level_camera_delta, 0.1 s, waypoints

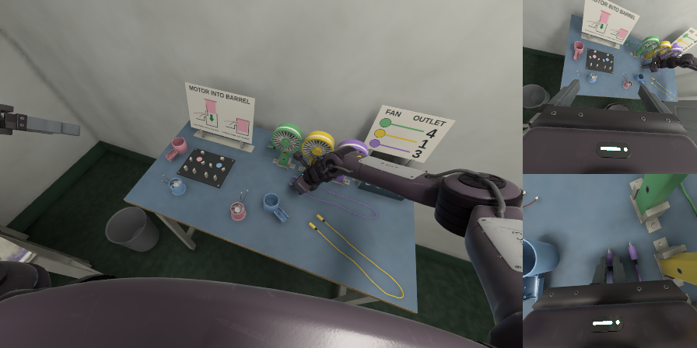R 132 724 444, -33 90 27, 63 0 78, 11. L -412 305 321, 47 73 50, 88 -32 -36, 110. Base. Camera 741, 0 82 57, 100 0 0

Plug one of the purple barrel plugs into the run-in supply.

R499495497500499500489 L500500499500500500500 B500500500
